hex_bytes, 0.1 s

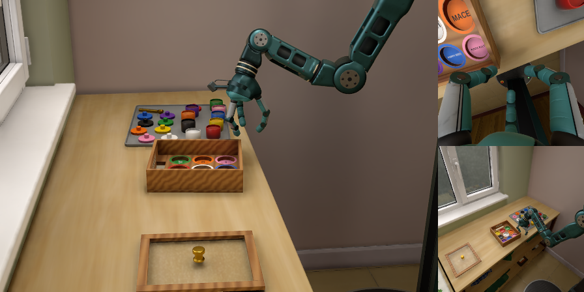R 77 614 1668, 8 99 7, 72 -11 69, 56, tips 0 -37 152, 31 18 152, -31 18 152. Base. Camera 710, 0 37 93, 100 0 0

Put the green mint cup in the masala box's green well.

8008008008008008009FD800800800800800800800800800800800743
